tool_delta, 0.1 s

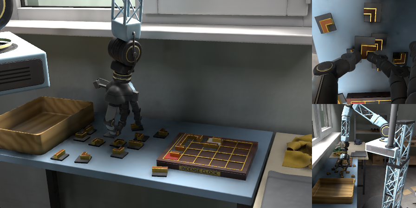R -152 539 1313, -16 98 7, 46 1 89, 9, tips 0 -17 176, 30 99 175, 0 15 178, -30 99 175. Camera 624, -1 33 94, 100 3 0

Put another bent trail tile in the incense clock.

R441522487499500497491t500510496i500500500m500486494r500500500
